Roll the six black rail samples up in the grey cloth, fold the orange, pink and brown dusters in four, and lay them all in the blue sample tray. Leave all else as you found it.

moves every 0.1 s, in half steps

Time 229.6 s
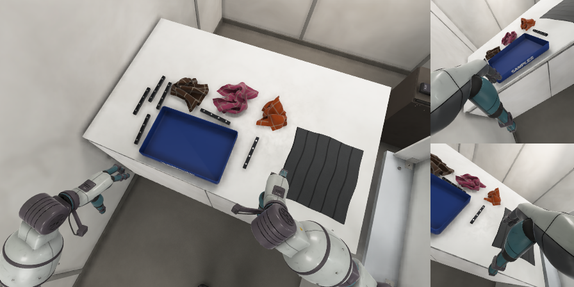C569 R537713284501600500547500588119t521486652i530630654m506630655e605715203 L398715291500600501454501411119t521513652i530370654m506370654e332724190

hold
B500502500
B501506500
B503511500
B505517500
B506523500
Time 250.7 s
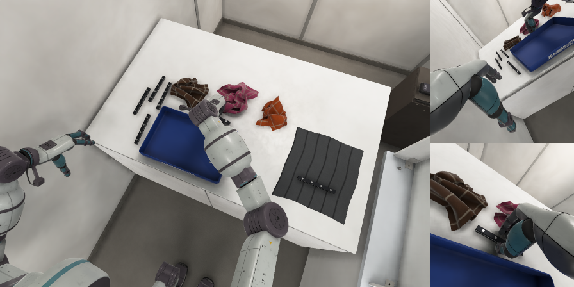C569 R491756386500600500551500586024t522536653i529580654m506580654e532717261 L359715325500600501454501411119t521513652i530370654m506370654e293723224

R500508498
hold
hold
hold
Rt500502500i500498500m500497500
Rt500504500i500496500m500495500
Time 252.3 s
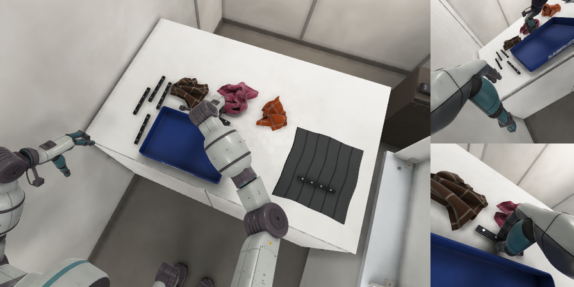C569 R491756385499600500550500586010t521540654i530571654m506571654e532717261 L359715325500600501454501411119t521513652i530370654m506370654e293723224

Rt503527491i499486495
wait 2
R502504502
R502500502
R502494502
R502484500
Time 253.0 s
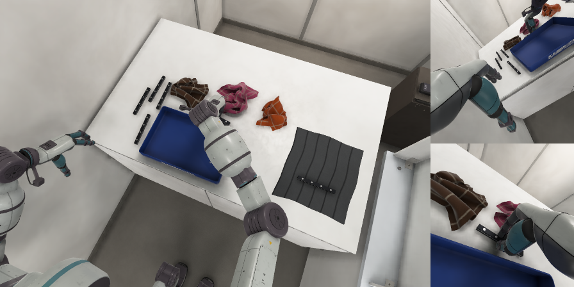C569 R491756386500600500551500586009t522541653i529571654m505571655e532717261 L359715325500600501454501411119t521513652i530370654m506370654e293723224

R500472500
R500464498
R500454500
R500448500
R500452502
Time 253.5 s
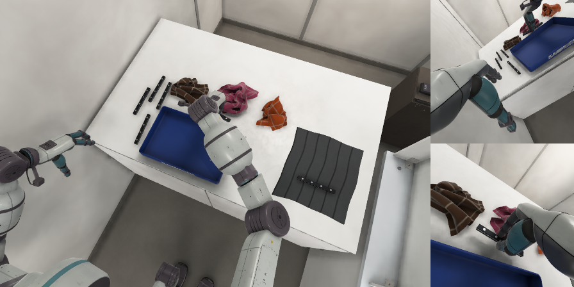C569 R492746386500600501551500586009t522542653i529571655m505571655e533713262 L359715325500600501454501411119t521513652i530370654m506370654e293723224

R500466500
R500484500
hold
R500500500
hold
R500498498
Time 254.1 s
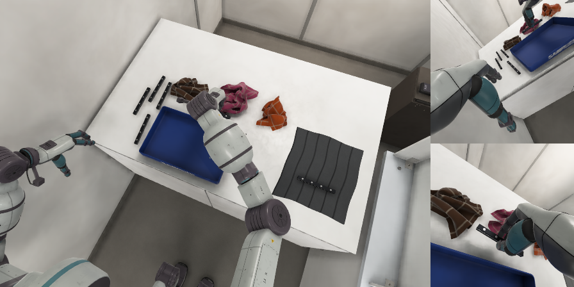C569 R491742386500600500551500586009t522542653i529571655m505571655e533712263 L359715325500600501454501411119t521513652i530370654m506370654e293723224

R509490494
R521482488e525492495
R548480470e551496479
R572486454
R588494441498498500500
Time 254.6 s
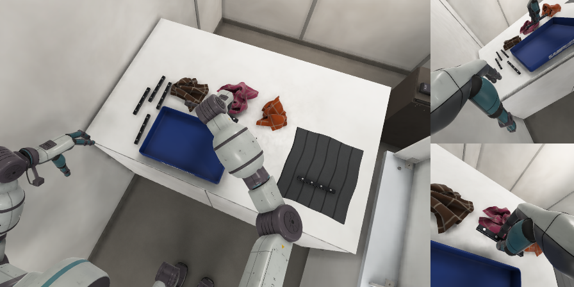C569 R502738379500600501551499586009t522542653i529571655m505571655e542712259 L359715325500600501454501411119t521513652i530370654m506370654e293724224

R593500436
R596502434498498500500e584516432
R596504434e583512428
R598502435500498502500e579510425
R596504434498496502500e573510424
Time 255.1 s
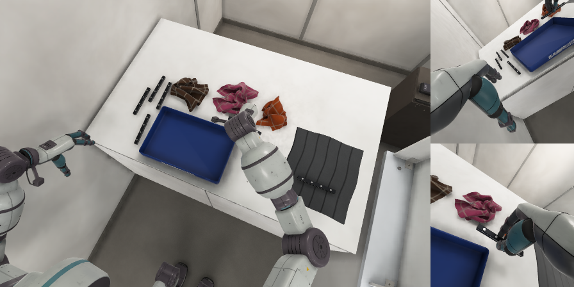C569 R526739362500600501549499587009t522542653i529571655m505571655e562716241 L359715325501600501454501411119t521513652i530370654m506370654e293724224

R596504434e569506423
R595502436498498500500e565502423
R595502436500498500500e562500418
R596502434e560498418
R596504434e556496417
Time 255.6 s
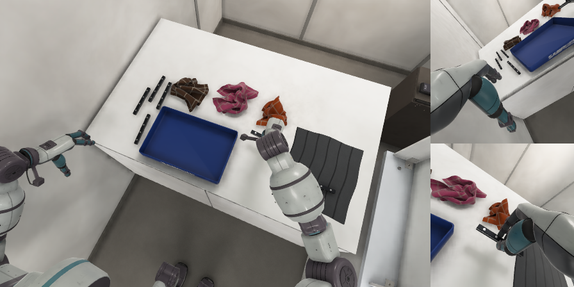C569 R547739347500600501547499588009t522542653i529571655m505571655e579717221 L359715325501600501454501411119t521513652i530370654m506370654e293724224

R596504434498498502500e552492416
R593500436e548488415
R593502436498498500500e544486415
R593502436500498500500e542484414
R596504434500498500500e539482412
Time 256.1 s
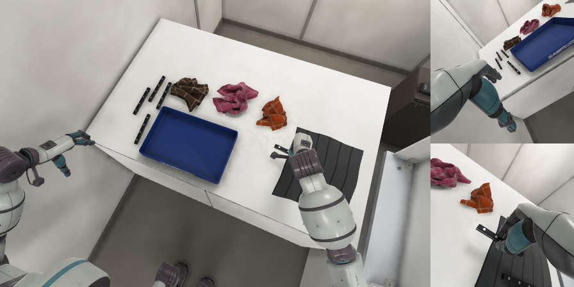C569 R574740328500600500545500589009t522542653i529571655m505571655e591714199 L359715325500600501454501411119t521513652i530370654m506370654e293724224

R593508436500498500500e534482415
R589512439e529482420
R582520444e522488425
R577522447e519486430
R566530453e513488439
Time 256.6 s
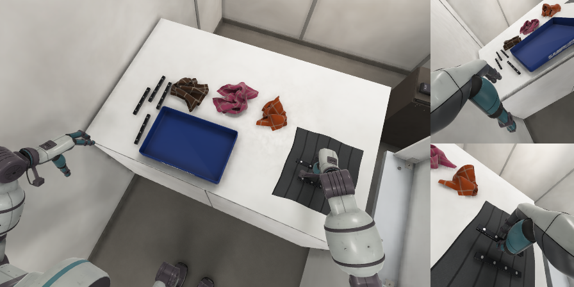C569 R595744313500600500544500590009t522542653i529571655m505571655e597710179 L359715325500600501454501411119t521513652i530370654m506370654e293724224

R556534462
R533536478
R514536490
R500530498
R500520500
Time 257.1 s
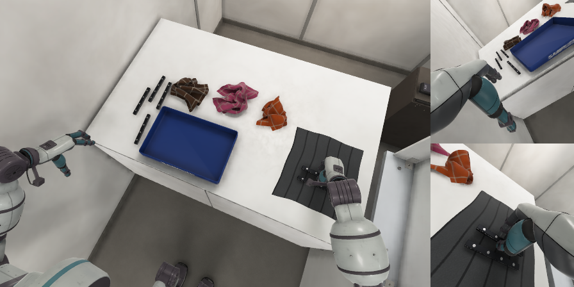C569 R601752309500600500544500590009t522542653i529571655m505571655e598711171 L359715325500600501454501411119t521513652i530370654m506370654e293724224

R500510500
hold
hold
R498500500500498500500
R498502500
R500506500500496500500
